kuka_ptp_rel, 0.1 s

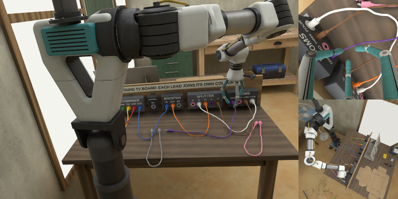R joints 90 53 -118 82 91 -54 -101, 641 -428 82, 13 3 -99, -64 77 -6, 37, tips 0 -23 199, 26 12 201, -19 11 199. Torso joints 486. Base. Camera -497 -338 616, 87 29 -40, 27 -96 -11

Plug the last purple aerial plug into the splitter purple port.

PTP_REL {A1 0.51, A2 0.23, A3 -0.57, A4 3.07, A5 -0.16, A6 0.08, A7 -1.02}
GRIP(33.3)
SET_index({index_x -1.5, index_y -0.5, index_z 0.3})
